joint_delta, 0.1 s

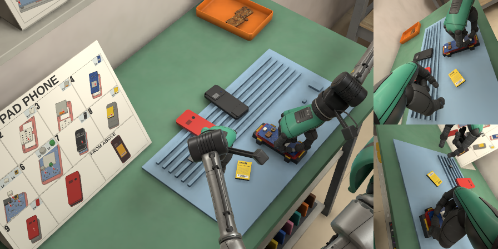R joints 75 39 -103 130 31 -60 61, 325 24 29, 0 0 -100, 71 70 0, 0, tips 17 35 106, 19 55 108, 7 45 65, -10 42 58, -22 41 53. L joints 29 67 -33 119 86 -62 -29, 407 193 89, 0 -1 -100, -42 91 -1, 13, tips 15 -27 124, 15 -67 125, 6 -44 75, -10 -40 66, -21 -39 60. Torso joints 300. Base. Camera -29 835 1180, 41 -48 -78, -77 -64 -1

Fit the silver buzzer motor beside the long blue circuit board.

R500500500500500499500502t500498500i500501500m500500501r500501500l500500500 Lt500500500i499500500m500500500r500500500l500500500 B500500500
